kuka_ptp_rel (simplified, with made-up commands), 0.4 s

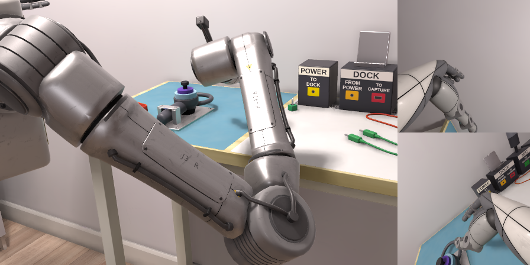R joints 31 37 -17 126 -141 63 -82, 577 -30 929, 24 90 -36, 96 -28 -7, 27, tips 14 21 134, 17 80 136, 7 47 80, -11 43 71. L joints -11 43 73 126 -100 69 -90, 386 530 1107, 84 -54 4, -54 -83 17, 104, tips 9 10 133, 25 -112 135, 6 -113 135, -11 -113 131. Torso joints 567. Base. Camera -121 -846 1185, 56 75 -36, 78 -62 -7

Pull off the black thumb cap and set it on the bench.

R: PTP_REL {A1 10.24, A2 -5.50, A3 -8.76, A4 5.24, A5 -8.50, A6 21.02, A7 2.95}
R: GRIP(26.9)
L: PTP_REL {A1 0.00, A2 0.06, A3 0.04, A4 0.09, A5 -0.01, A6 0.03, A7 0.12}
